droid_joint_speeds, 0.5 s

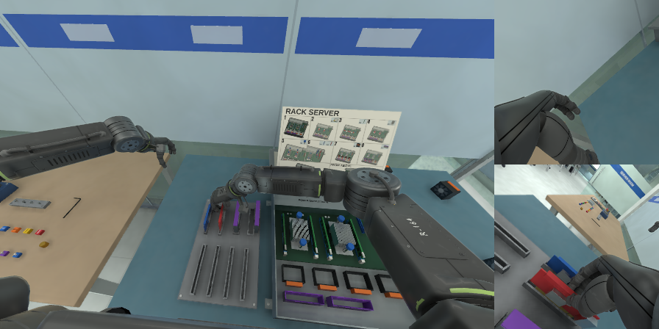R joints 72 12 -98 89 81 -42 -14, 429 125 82, 0 0 -100, 1 100 0, 1, tips 13 32 104, 20 46 105, 5 46 105, -8 28 56, -17 33 46. L joints 110 69 -120 108 65 -50 50, 546 331 216, 0 0 -100, -100 -1 0, 58, tips 13 -4 105, 20 -75 105, 6 -74 105, -8 -34 56, -18 -33 50. Torso joints 771. Base. Camera 135 9 637, 69 5 -72, 8 -100 0

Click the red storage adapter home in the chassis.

[0.22, 0.53, 0.19, 0.50, 0.26, -0.23, -0.09, 1.00, 0.000, 0.000, 0.000, 0.000, 0.000, 0.000, 0.000, 0.000, 0.000, 0.000, 0.000, 0.000, 0.000, 0.000, 0.000, 0.00, 0.00, 0.00, 0.00, 0.00, 0.00, 0.00, 0.28, 0.000, 0.000, 0.000, 0.000, 0.000, 0.000, 0.000, 0.000, 0.000, 0.000, 0.000, 0.000, 0.000, 0.000, 0.000, 0.000, 0.000, 0.000, 0.000]
